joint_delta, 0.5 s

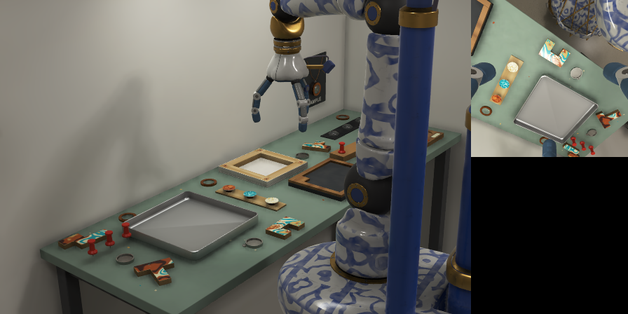R joints 12 -9 -15 110 -2 79 -112, 328 -151 278, -1 0 -100, 8 100 0, 123, tips 0 -70 147, 60 35 147, -60 35 147. Torso joints 512. Base. Camera -424 1227 804, 51 -78 -37, -84 -53 -3

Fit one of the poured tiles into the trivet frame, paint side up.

R449605574486538416751468t500513500i483491500m517491500 B500500500
